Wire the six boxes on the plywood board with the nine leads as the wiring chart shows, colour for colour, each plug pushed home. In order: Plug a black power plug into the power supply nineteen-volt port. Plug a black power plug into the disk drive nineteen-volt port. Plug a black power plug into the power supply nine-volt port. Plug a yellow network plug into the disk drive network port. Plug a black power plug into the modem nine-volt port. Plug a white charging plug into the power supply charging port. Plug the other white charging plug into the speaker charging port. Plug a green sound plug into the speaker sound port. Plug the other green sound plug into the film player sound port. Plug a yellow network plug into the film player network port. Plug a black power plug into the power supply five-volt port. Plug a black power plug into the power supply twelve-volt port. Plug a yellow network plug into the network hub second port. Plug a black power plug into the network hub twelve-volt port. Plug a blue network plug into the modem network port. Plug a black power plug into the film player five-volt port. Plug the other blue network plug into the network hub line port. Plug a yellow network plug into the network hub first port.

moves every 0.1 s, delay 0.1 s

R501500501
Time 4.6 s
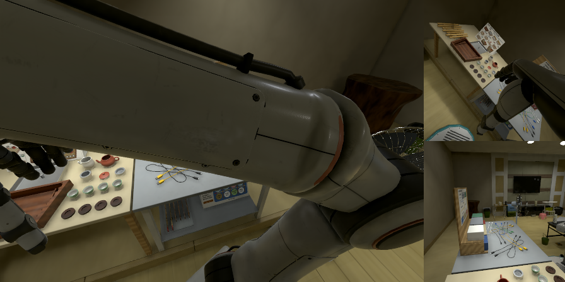C537 R429561289500600499437501577136t521485675i530648677m506649678r482650673l460647646e546542281 E461537

E510501
E535505
E569510
E597513
E611515
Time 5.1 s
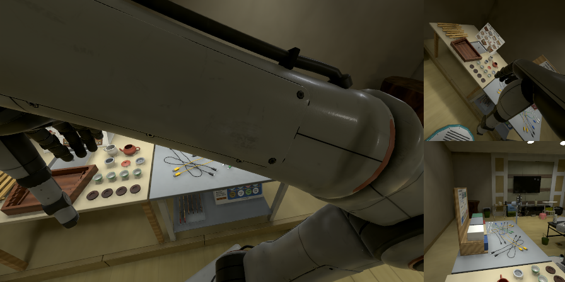C539 R445560305500600499456501590136t521485675i530648677m506649678r482650673l460647646e557541269 E475539

E605514
E581511
hold
hold
hold
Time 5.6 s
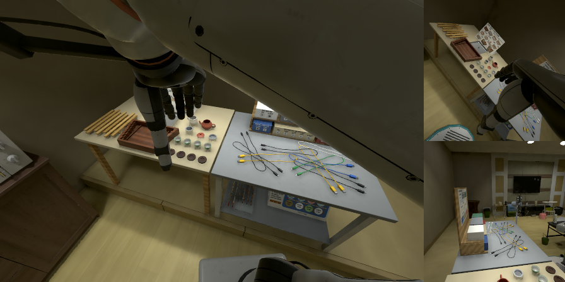C542 R480559321500600499495501600136t521485675i530648677m506649678r482650673l460647646e568540245 E498542

hold
hold
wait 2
B502499498
B511497488
B524494472
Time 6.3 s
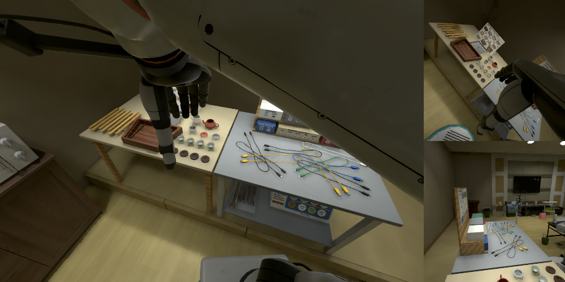C542 R480559322500600500496500600136t521485675i530648677m506649678r482650673l460647646e569540246 E498542

R501500504 B538490457
B548486446
B554483438
B556482435
B555483437
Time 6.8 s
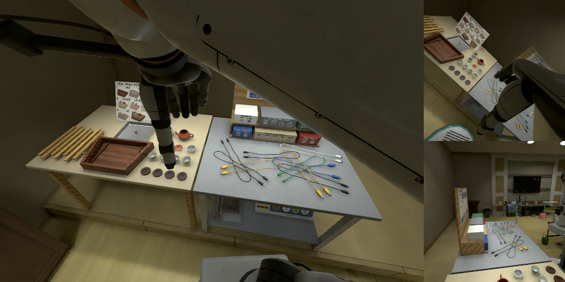C542 R480559322500600499496501600136t521484675i530648677m506649678r482650673l460647646e568540242 E498542

B548486444
B540488454
B527492469
B512497485
hold
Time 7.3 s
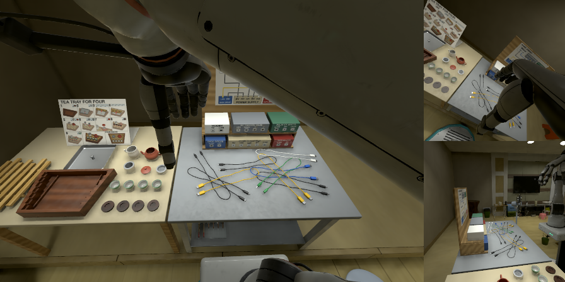C542 R480559321499600498496502600136t521485675i530649677m506649678r482650673l460647646e568540243 E498542

hold
hold
hold
hold
hold
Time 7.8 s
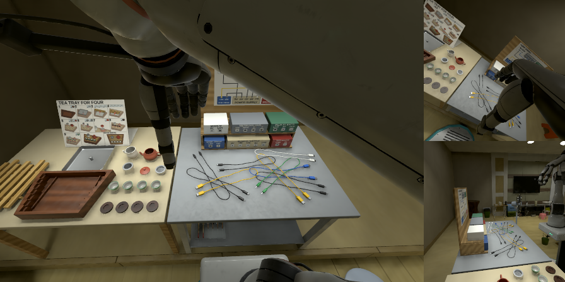C542 R480559321500600499496501600136t521484675i530649677m506649678r482650673l460647646e568540244 E498542

hold
R501502500
R501508500e500509500
R501516500e499517500
R501522500e500522500
R501526501e502522499
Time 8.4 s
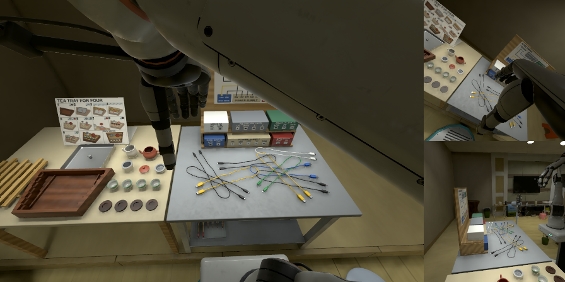C542 R480560321500600499496501600136t521484675i530649677m506649678r482650673l460647646e569540244 E498542

R501525500e502521499
R501522500e501521500
R501519500e500521500
R501519500e499520500
R501519500e499520500
